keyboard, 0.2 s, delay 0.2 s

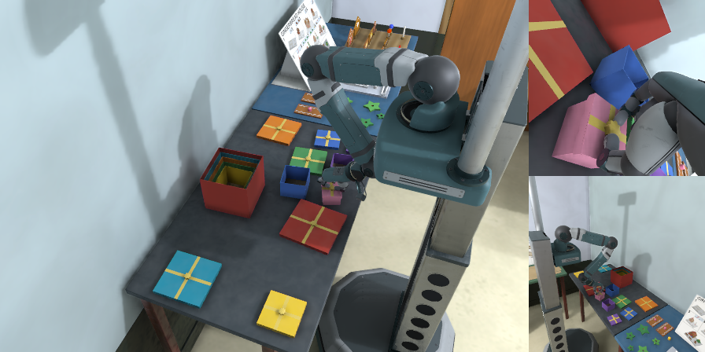R 185 1164 1083, 1 95 31, -93 -11 36, 7, tips 17 30 107, 18 59 108, 6 45 63. Base. Camera 1213, -3 71 70, 100 4 0

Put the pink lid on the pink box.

> d1 f12 s1 k3 l3 x7
